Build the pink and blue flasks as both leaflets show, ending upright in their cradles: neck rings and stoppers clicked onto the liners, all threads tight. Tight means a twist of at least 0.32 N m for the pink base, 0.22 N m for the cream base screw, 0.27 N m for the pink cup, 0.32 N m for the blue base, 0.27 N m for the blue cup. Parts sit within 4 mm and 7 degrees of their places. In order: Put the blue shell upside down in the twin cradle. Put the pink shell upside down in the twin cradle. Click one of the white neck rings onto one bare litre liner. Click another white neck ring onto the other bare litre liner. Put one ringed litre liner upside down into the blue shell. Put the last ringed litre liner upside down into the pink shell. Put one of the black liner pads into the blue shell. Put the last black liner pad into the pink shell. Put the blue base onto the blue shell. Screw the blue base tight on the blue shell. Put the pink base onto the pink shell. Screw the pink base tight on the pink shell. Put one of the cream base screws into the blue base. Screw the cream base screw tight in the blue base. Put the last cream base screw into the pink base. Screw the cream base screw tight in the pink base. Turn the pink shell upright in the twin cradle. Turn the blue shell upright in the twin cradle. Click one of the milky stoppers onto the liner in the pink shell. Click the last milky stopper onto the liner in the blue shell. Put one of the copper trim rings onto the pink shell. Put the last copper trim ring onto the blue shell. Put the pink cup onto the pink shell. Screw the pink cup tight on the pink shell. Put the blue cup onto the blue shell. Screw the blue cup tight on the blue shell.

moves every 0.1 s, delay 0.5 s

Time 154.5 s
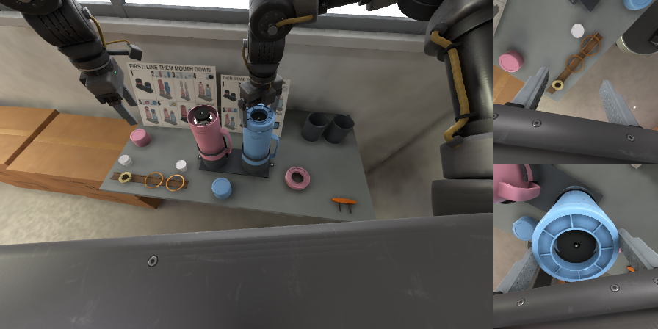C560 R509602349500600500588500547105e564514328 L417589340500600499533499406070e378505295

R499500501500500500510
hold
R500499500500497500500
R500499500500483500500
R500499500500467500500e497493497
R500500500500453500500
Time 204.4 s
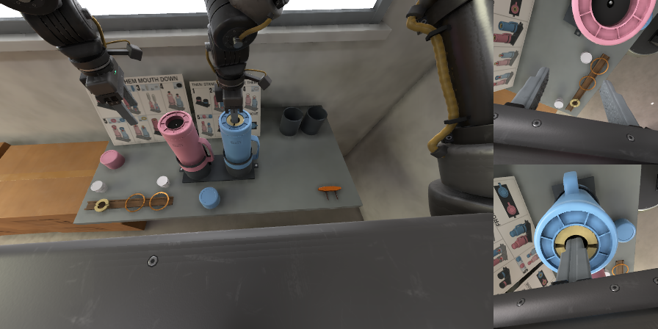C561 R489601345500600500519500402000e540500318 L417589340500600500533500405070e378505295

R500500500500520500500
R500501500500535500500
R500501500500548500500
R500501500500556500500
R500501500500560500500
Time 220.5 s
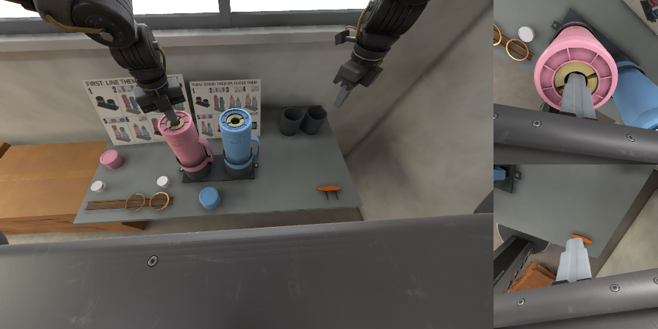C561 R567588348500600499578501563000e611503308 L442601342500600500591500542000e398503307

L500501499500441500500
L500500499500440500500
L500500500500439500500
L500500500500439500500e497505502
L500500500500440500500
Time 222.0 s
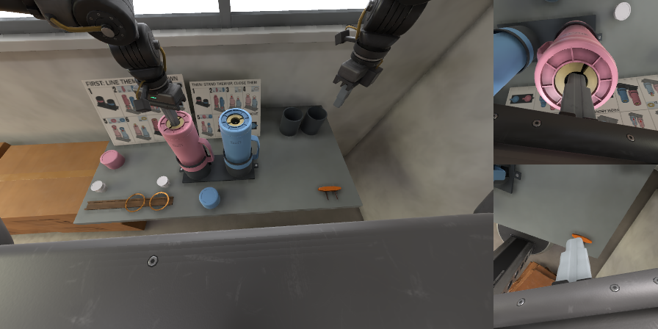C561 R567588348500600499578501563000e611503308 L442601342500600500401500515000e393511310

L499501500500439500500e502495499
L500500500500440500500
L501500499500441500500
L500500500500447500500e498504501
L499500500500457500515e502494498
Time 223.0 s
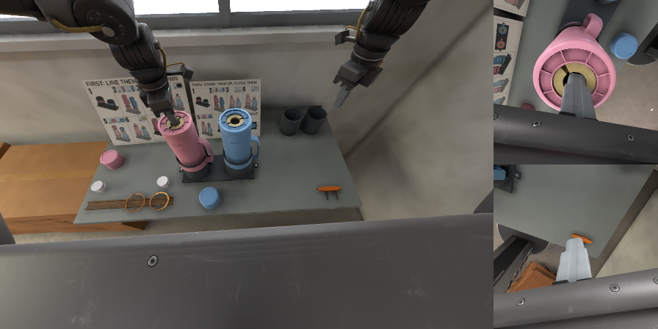C561 R567588348500600499578501563000e611503308 L442601342500600500538500407000e393513310

L500500500500534500500
L500500500500548500500e503493498
L500500500500556500500
L500500499500560500500
L500500499500560500500e504492498
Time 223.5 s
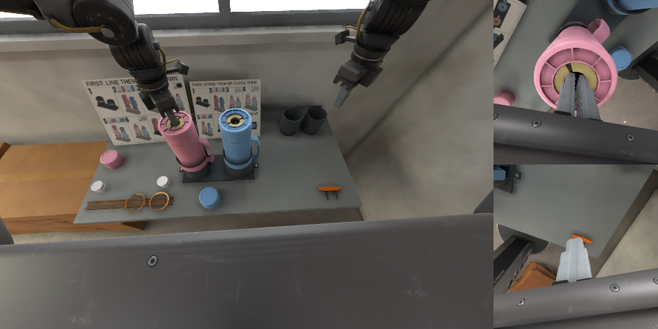C561 R567588348500600499578501563000e611503308 L442601342500600500553500415005e394511310

L500500500500561500500
L500500500500561500500
L500500499500560500500e505492497
L500500499500559500500
L500500500500560500500e501499499
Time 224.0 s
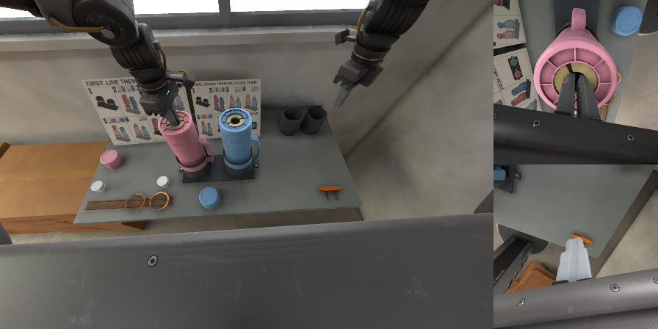C561 R567588348500600499578501563000e611503308 L442601342500600500474500403005e395508309

L500500500500561500500
L500500500500561500500
L500500500500560500500
L500500499500559500500e497504501
L500501499500560500500
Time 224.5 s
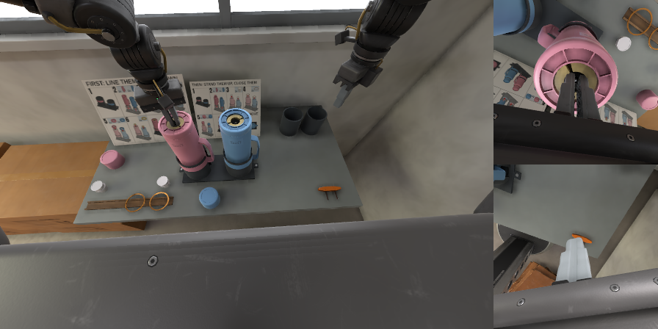C561 R567588348500600499578501563000e611503308 L442601342500600500403500477005e398504308

L500501500500560500500
L500501500500558500500e499501501
L500501500500553500500
L500501500500544500500
L500501500500527500500
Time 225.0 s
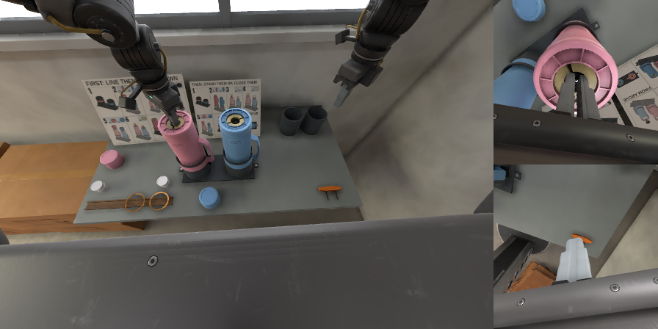C561 R567588348500600499578501563000e611503308 L442601342500600500433500574005e398504308

hold
hold
hold
hold
hold
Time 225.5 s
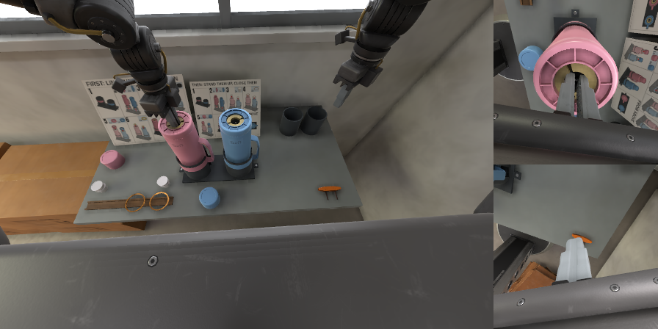C561 R567588348500600499578501563000e611503308 L442602342500600500522500597005e397504308

hold
L500500500500510500500
L500501500500517500500
L500501499500514500500
L501501499
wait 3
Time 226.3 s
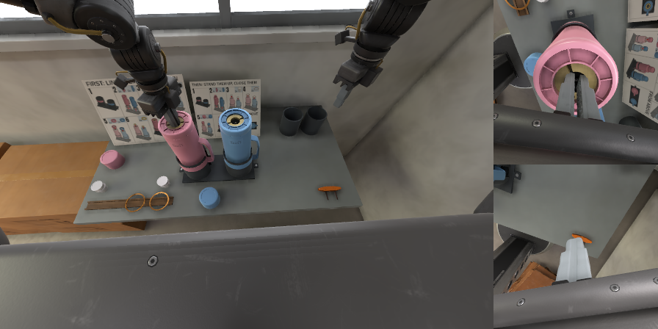C561 R567588348500600499578501563000e611503308 L442602342500600500535500594006e398504308

hold
hold
L500501499500501500495
hold
L500500500500501500500
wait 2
L500500500
hold
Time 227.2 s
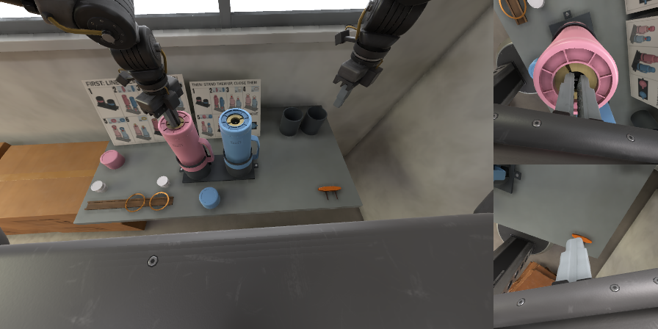C561 R567588348500600499578501563000e611503308 L442602342500600501544500590007e398504308

hold
hold
L500490500
L500480500500498499540
L498472499498491496540
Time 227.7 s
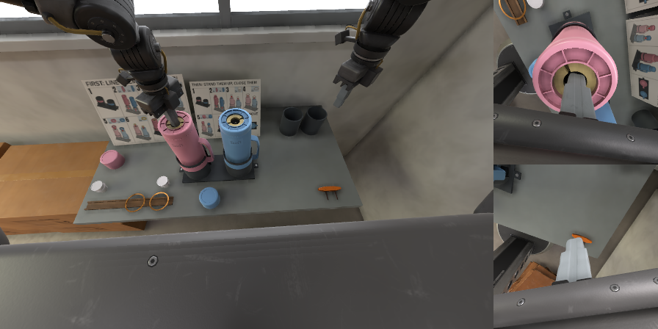C561 R567588348500600499578501563000e611503308 L442602342500600501545500589000e398504307

L496472497494481493540
L493478497490470488540
L492485499488461485540
L491488500486456483540
L491487499485453482540
L491488499484454482540
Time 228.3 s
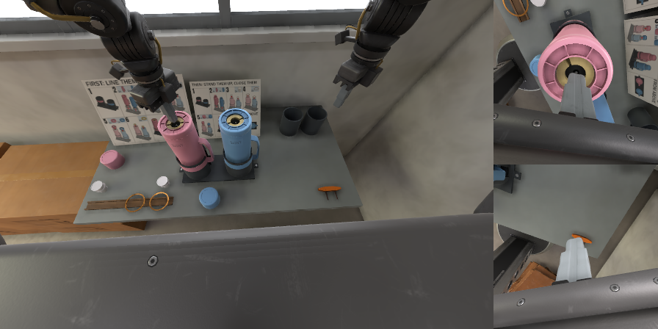C561 R567588348500600499578501563000e611503308 L442595342502600500540499592005e396501304

L491490499482455483533e458529476
L491494500478456483500
L491498500474457483500
L492502500471460482500
L492506500468463482500
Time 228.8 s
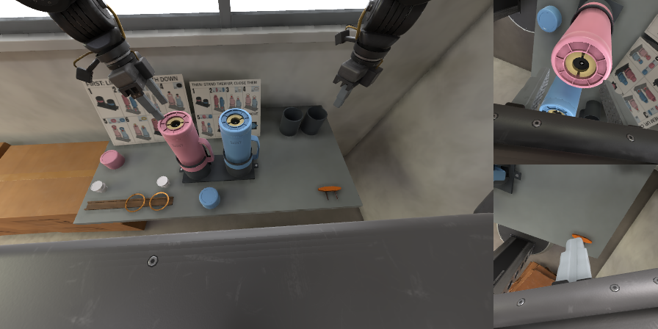C561 R567588348500600499578501563000e611503307 L438586341532594490475519595077e377509297

L492509500465466482500
L492510500462469482500
L493511500460472482500
L492512500457474481500
L492511499456479482500
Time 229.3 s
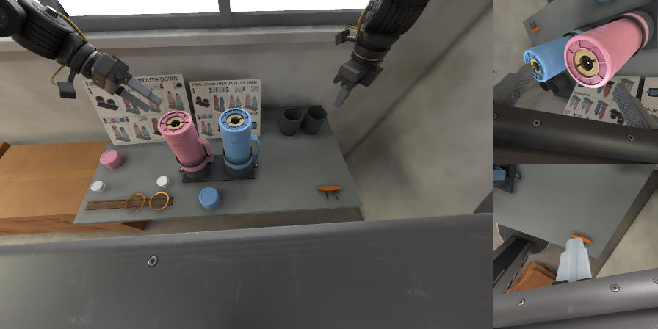C561 R567588348500600499578501563000e611503308 L434583341565575493432563538110e358526286

L491511499454482482500e495535490
L491513500453485481500e497537491
L491517500453487481500
L491529500457489482500
L492541501464491485500
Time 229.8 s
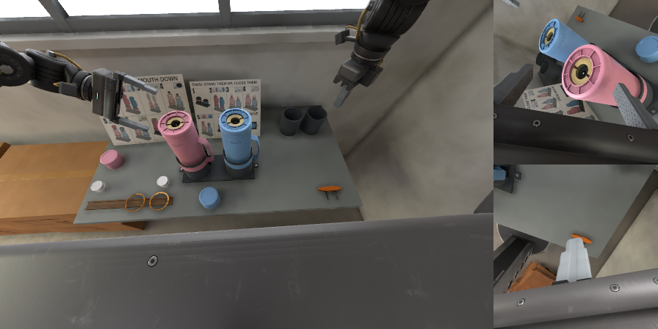C561 R567588348500600499578501563000e611503308 L430588341589546494457577453110e350547279

L495552501477494490500
L499556501490497495500
L501559500497499498500
L501557500
L501548500
